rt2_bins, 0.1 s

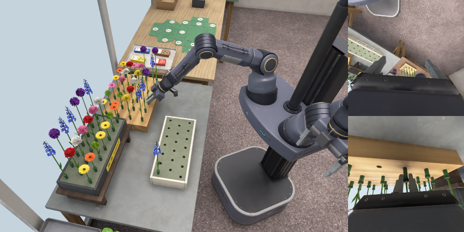R 602 -440 831, 64 -21 -74, 30 95 0, 13. L 301 369 1235, 19 0 -98, 0 100 0, 110. Base. Camera 865 609 1914, -25 -61 -75, -93 37 1

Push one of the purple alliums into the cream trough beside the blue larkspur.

0 128 128 138 128 128 128 226 128 128 128 128 128 128 0 128 128 128
